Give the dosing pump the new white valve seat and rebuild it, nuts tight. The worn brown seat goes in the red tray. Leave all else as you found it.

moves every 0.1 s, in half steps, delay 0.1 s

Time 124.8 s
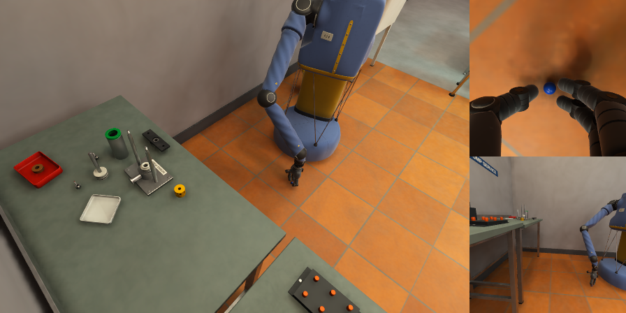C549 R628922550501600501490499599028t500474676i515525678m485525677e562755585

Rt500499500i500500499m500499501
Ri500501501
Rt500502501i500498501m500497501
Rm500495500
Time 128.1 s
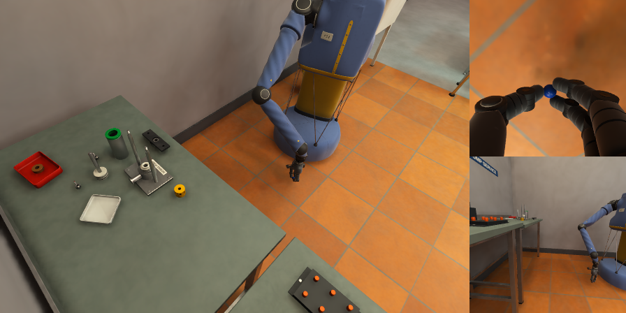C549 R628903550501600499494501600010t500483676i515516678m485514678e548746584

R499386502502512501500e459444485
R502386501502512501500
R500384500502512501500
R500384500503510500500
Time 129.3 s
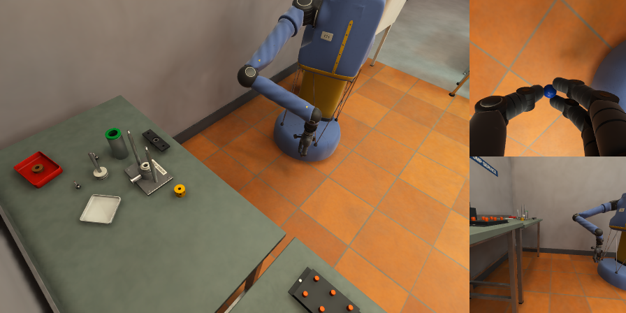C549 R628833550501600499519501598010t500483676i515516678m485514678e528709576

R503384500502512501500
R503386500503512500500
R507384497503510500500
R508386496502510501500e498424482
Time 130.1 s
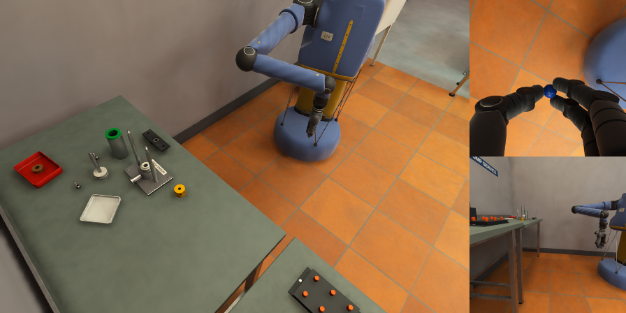C549 R629788549501600499533500594010t500483676i515517678m485514678e526683571

R520386490502512501500
R521388488502512501500
R524388487502512501500e518388488
R524388487502510501500e520382492
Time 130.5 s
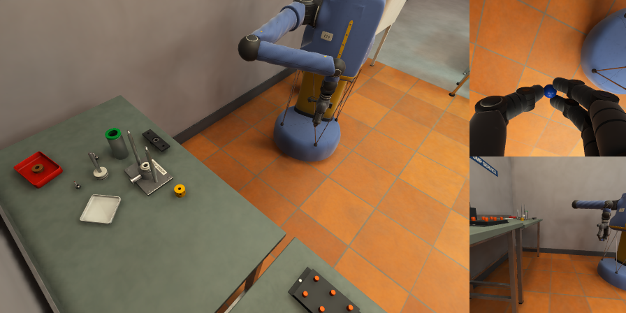C549 R633765547501600499541500591010t500483676i515517678m485514678e529666567

R526390487502510501500e522392496
R528390485502512501500e523406499
R532390483502512501500e526404501
R532390483502512501500e527408504
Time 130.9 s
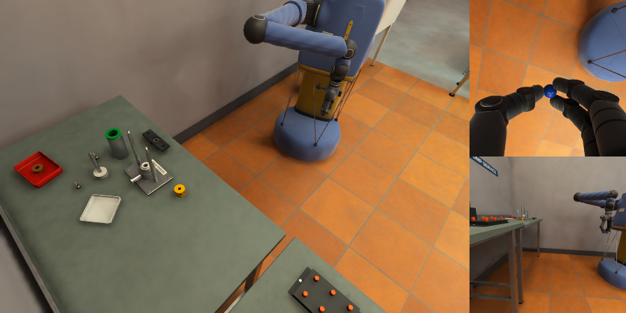C549 R639740544500600500550500587010t500483676i515517678m485514678e536637566

R534392483500512500500e529410508
R532392483500512500500e528412513
R533392482500510500500e531412515
R533390482500510500500e534412517
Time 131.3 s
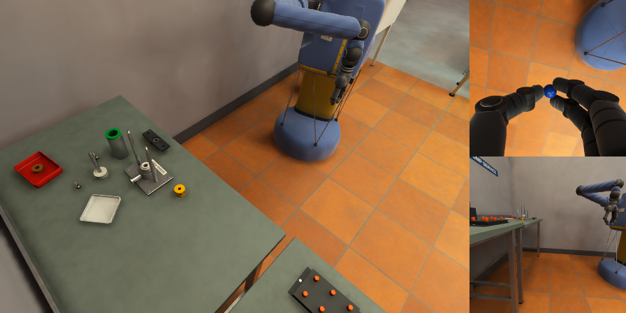C549 R644720541500600500556500583010t500483676i515517678m485514678e541623567

R534392483500512500500e537412521
R533390484500512500500e537412524
R533392484500512500500e540414526
R533392482500510500500e542416530
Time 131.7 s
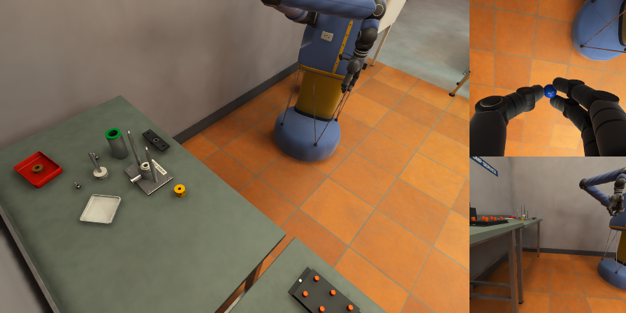C549 R651697537500600500562500578010t500483676i515517678m485514678e549603572

R533394482500510500500e544418534
R533392482500512500500e548416536
R533390484500512500500e553414540
R533392484500512500500e556414545
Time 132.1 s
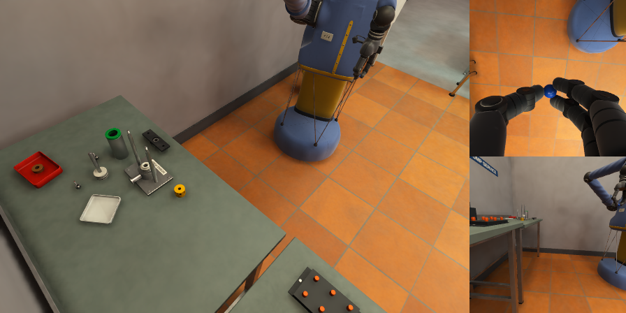C549 R657675533500600500568500573010t500483676i515517678m485514678e558585579

R530400485500510500500e563404560
R528410485500510500500e569398576
R523428489499508502500e561412573
R515454493e543442553
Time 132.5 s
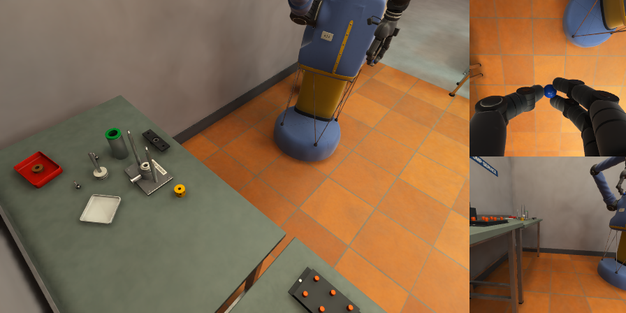C549 R663654530500600500574499568010t500483676i515517678m485514678e572565592

R508478496500502500500e520470527
R501492498
hold
hold
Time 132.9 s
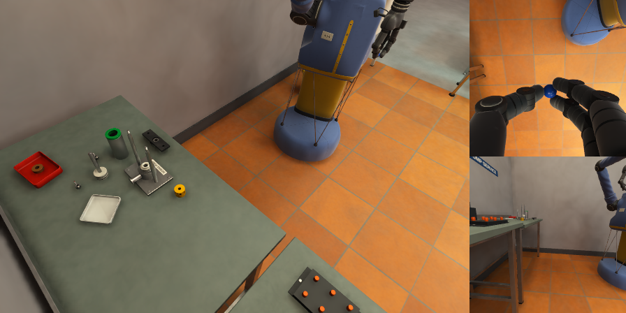C549 R665648529500600501575500566010t500483676i515517678m485514678e578556599

hold
hold
R505500503
hold
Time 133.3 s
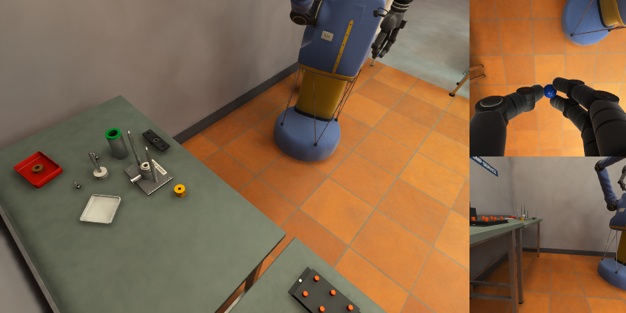C549 R665648529500600500575500566010t500483676i515517678m485514678e578556599

hold
R504498501i500493498
hold
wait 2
B503499499
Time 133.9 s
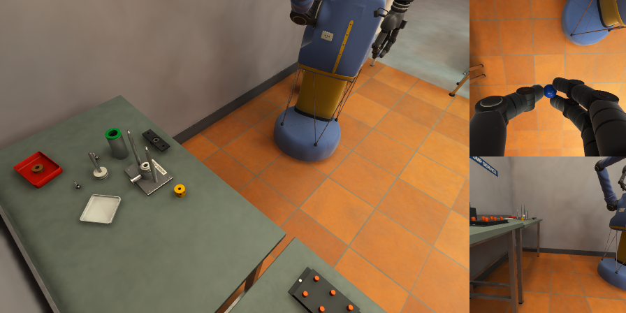C549 R665649530500600500575500566010t500483676i515516678m485514678e578557599

B507498498
B511497496
B515496495
B519495494
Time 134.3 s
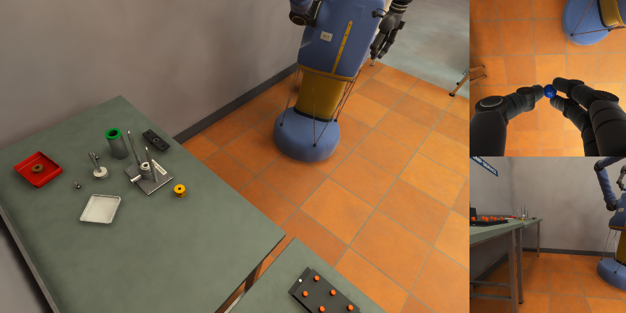C549 R662649527500600500576500565010t500483676i515516678m485514678e576557597

B523494493
B526493492
B530492490
B534491489
